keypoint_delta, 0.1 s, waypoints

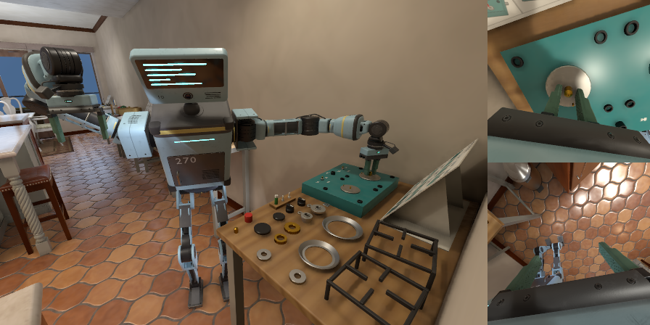R -493 147 649, 0 100 0, -98 0 -21, 110. L 586 418 943, 0 100 0, -98 0 -19, 27. Base. Camera 1343, -1 35 94, 100 2 0

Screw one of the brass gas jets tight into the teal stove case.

R501500500 L500500500504501489496501512 B500500500
